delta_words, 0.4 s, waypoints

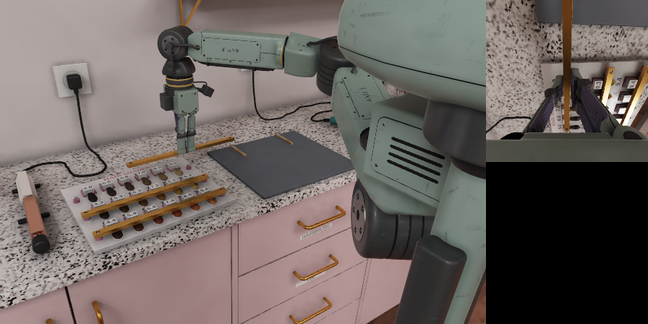R -144 402 892, 0 100 0, 55 0 -83, 12. Base. Camera 476, 0 45 89, 100 -1 0

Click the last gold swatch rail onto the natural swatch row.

R left 74 down 2 near 66 cw 1 close 12 B499500500
